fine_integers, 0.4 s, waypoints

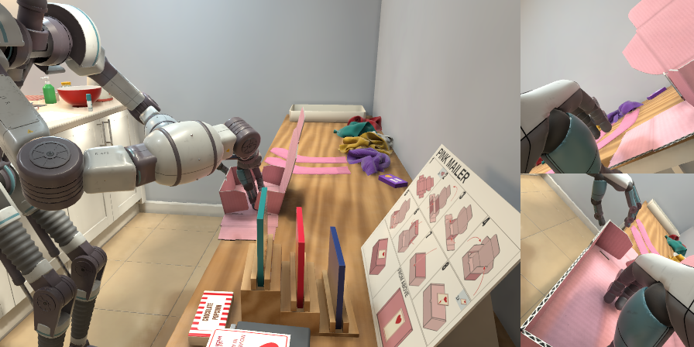R 741 10 24, 22 5 -97, -10 99 3, 71, tips 20 12 152, 30 103 154, 6 103 154. L 634 294 31, 68 21 -70, -67 -20 -71, 59, tips 21 -19 153, 30 -98 155, 6 -97 155. Base. Camera 936 -1097 476, -15 94 -32, 99 16 -1
74055,998,2387,-1351,29150,597,7077,1993,1197,15250,2960,10299,15447,576,10328,15427,63393,29429,3130,-19595,14516,-6050,5859,2145,-1858,15340,2975,-9775,15478,565,-9740,15452,0,0,0

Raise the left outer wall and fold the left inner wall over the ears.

74197,913,1187,-1349,29191,815,6953,2175,1364,15294,2965,10364,15463,578,10350,15431,64673,29446,2464,-19617,14514,-5989,5851,2175,-1886,15336,2978,-9763,15477,568,-9705,15476,-1,4,1
